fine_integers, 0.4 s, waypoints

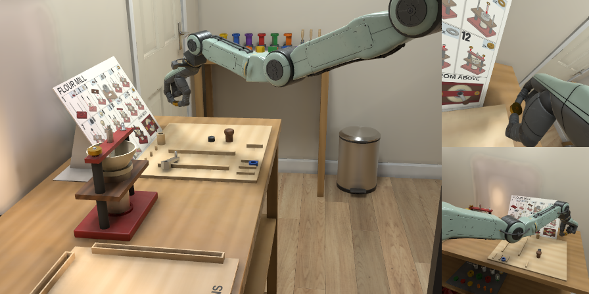R 909 95 81, 0 0 -100, 100 0 0, 11, tips 22 35 129, 24 76 131, 8 54 76, -13 52 68. Base. Camera -524 1048 582, 73 -58 -36, -63 -77 -3
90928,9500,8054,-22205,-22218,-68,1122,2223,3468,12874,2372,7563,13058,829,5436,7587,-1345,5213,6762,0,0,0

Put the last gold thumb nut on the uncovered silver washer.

90964,9472,17502,-22201,-22220,-77,0,2317,4406,12510,2552,6557,12611,831,5446,7590,-1344,5223,6765,-3,0,2
